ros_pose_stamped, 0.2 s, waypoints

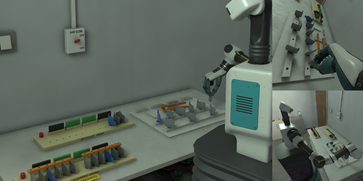R 461 -527 98, 4 5 -100, 64 77 6, 0, tips 15 41 124, 23 54 125, 6 54 125, -10 40 59, -21 39 54. Base. Camera -466 1189 822, 60 -72 -35, -76 -65 2
pose: {position: {x: 0.4610, y: -0.5266, z: 0.0978}, orientation: {x: 0.341, y: 0.940, z: 0.028, w: 0.009}}
gripper: {position: 0.0000}
thumb: {thumb_x: 0.0152, thumb_y: 0.0408, thumb_z: 0.1237}
index: {index_x: 0.0232, index_y: 0.0545, index_z: 0.1252}
middle: {middle_x: 0.0059, middle_y: 0.0539, middle_z: 0.1249}
ring: {ring_x: -0.0096, ring_y: 0.0401, ring_z: 0.0593}
little: {little_x: -0.0209, little_y: 0.0392, little_z: 0.0538}
base: {forward: 0.0000, left: 0.0000, turn_left: 0.000}

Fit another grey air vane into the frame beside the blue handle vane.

pose: {position: {x: 0.4761, y: -0.5001, z: 0.1269}, orientation: {x: 0.336, y: 0.941, z: 0.029, w: 0.008}}
thumb: {thumb_x: 0.0164, thumb_y: 0.0540, thumb_z: 0.1189}
index: {index_x: 0.0220, index_y: 0.0484, index_z: 0.1229}
middle: {middle_x: 0.0053, middle_y: 0.0479, middle_z: 0.1221}
ring: {ring_x: -0.0096, ring_y: 0.0411, ring_z: 0.0573}
little: {little_x: -0.0209, little_y: 0.0402, little_z: 0.0518}
base: {forward: 0.0000, left: 0.0002, turn_left: 0.000}
